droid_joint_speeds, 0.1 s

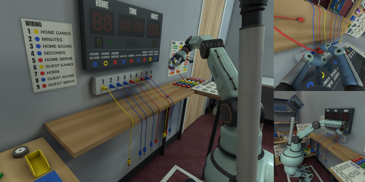R joints 50 38 46 47 112 -117, 457 -291 1081, 19 67 -72, 20 69 69, 20, tips 0 28 101, 13 3 146, -13 2 144. Torso joints 154. Base. Camera -92 719 1262, 62 -72 -32, -74 -67 5

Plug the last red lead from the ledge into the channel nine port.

[0.27, -0.44, 0.17, 0.62, -0.31, 0.94, 0.96, 0.000, 0.000, 0.000, 0.000, 0.000, 0.000, 0.000, 0.000, 0.000, 0.000, 0.000, 0.000, 0.00]
